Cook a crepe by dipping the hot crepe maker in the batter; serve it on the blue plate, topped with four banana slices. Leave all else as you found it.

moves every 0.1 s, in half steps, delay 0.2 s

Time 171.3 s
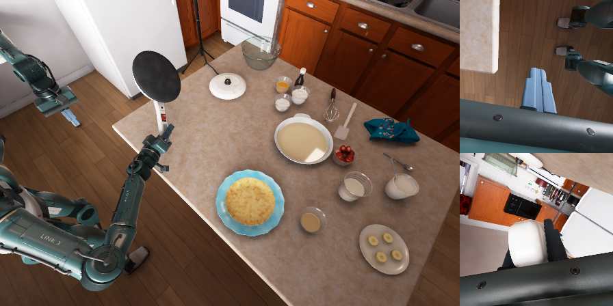C558 R438675384528511595428568513022e423651258 L359663379510599489426500433000e292592426

R405494531500474446500e495522526
R401494530502474447500e495526528
R400494527504472447500e496524530
R404496526503474449500e499518535
R413496523503476457500e501514535
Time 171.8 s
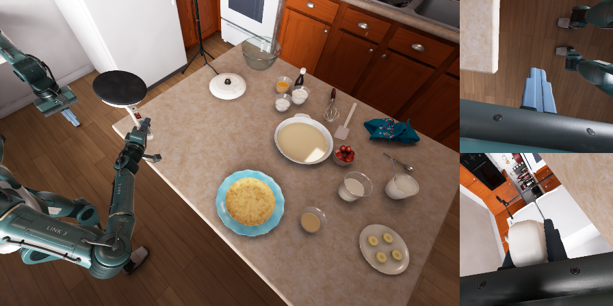C558 R417676391511511599469595493022e426651265 L358663379510599489426500433000e292591426

R429494519502480468500e500512531
R449492513505486481500e496512522
R468492510506492491500e494512513
R484492506e493514504
Re492514498
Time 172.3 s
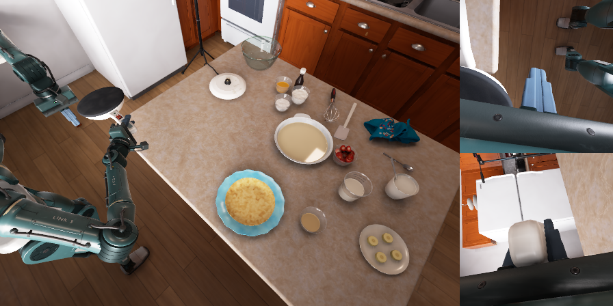C558 R397677396495514599514598487022e428650273 L358663379510599489426500433000e292591426

Re493512496
Re493510496
R498492499505500505500e493510496
Re493512496
Re493512496
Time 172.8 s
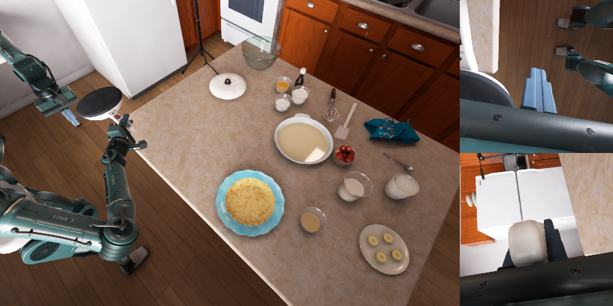C558 R396677396494513599515598488022e428651275 L358663379510599489426500433000e292591426

Re492512498
R498494501e492512498
Re492512498
Re494510498 B501498500
Re495510497 B504493499
